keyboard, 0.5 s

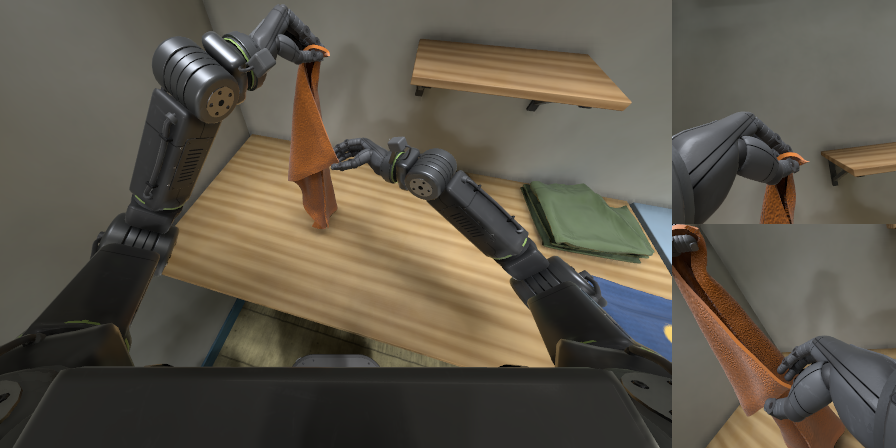R 1 326 401, -94 34 3, 3 0 100, 32, tips 13 17 105, 18 62 105, 3 61 105, -10 62 102, -23 64 92. L -33 142 446, 73 49 47, 3 67 -74, 0, tips 16 -33 104, 19 -43 106, 2 -40 107, -11 -39 102, -23 -40 92. Base. Head 0 55. Camera 642, 0 82 57, 100 0 0

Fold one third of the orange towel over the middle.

R> a12 f5 w1
